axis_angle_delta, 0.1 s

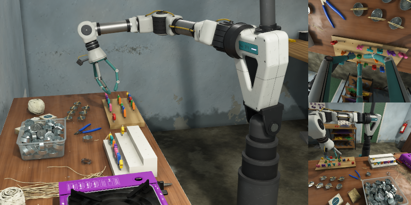R 464 -528 121, -29 20 -93, -51 -86 -3, 30, tips 0 -21 199, 18 11 199, -18 11 199. Base. Camera 894 1190 647, -33 -89 -31, -94 35 0

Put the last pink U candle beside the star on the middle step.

position: -0.9 -5.4 0.0; rotation: -0.03 -0.01 -1.00 19.8; thumb: 0.0 0.0 0.0; index: 0.0 0.0 0.0; middle: 0.0 0.0 0.0
base: 0.0 0.0 0.0
